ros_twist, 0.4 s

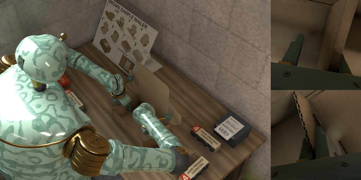R 454 -131 18, 30 -11 -95, -36 -93 -1, 3. L 459 101 28, 27 1 -96, -8 -100 -3, 44. Base. Camera -156 -729 1283, 42 52 -74, 75 -66 -4

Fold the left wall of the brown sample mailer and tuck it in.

right_twist: {linear: {x: 0.000, y: 0.008, z: 0.000}, angular: {x: 0.00, y: 0.00, z: 0.00}}
right_gripper: {position: 0.004}
left_twist: {linear: {x: -0.003, y: -0.014, z: -0.032}, angular: {x: 0.00, y: 0.00, z: 0.00}}
left_gripper: {position: 0.042}
cmd_vel: {linear: {x: 0.000, y: 0.000}, angular: {z: 0.000}}
